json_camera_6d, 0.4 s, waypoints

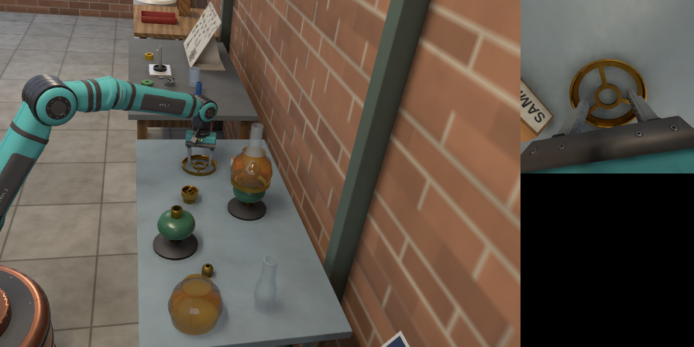R -232 -47 1862, -12 84 53, -99 -9 -7, 69. Camera 1001, 12 -84 -53
{"arm": {"position": [-0.232, -0.047, 1.862], "rotation": [0.010, 0.533, -0.846, -0.993, -0.093, -0.070], "gripper": 0.069}}

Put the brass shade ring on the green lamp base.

{"arm": {"position": [-0.234, -0.036, 1.869], "rotation": [0.010, 0.533, -0.846, -0.993, -0.093, -0.070], "gripper": 0.069}}
